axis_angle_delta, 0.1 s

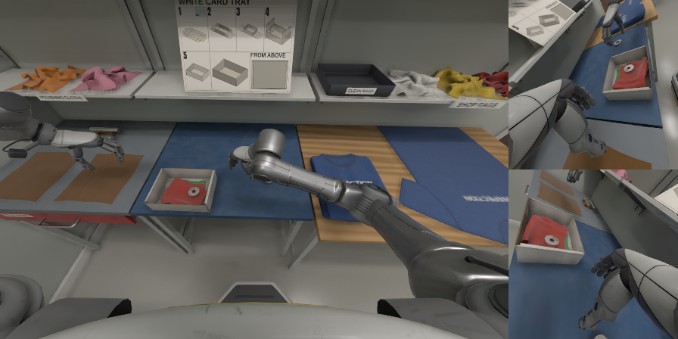R 559 54 100, 2 2 -100, 66 75 3, 90, tips 10 -2 134, 25 103 136, 7 104 136, -11 105 131. L 544 542 172, 0 0 -100, -58 82 0, 75, tips 11 -6 134, 25 -96 135, 7 -97 135, -11 -97 132. Base. Head 0 50. Camera 132 3 629, 64 0 -77, 0 -100 0

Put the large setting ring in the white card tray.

right position: 1.2 -3.8 -1.0; rotation: -0.22 0.06 -0.97 1.7; gripper: 8.9; thumb: 0.0 0.0 0.0; index: 0.0 -0.1 0.0; middle: 0.0 0.0 0.0; ring: 0.0 0.0 0.0
left position: 0.0 0.0 0.0; gripper: 7.4; thumb: 0.0 0.0 0.0; index: 0.0 0.0 0.0; middle: 0.0 0.0 0.0; ring: 0.0 0.0 0.0
base: 0.0 0.0 0.0
head: 0.1 0.0
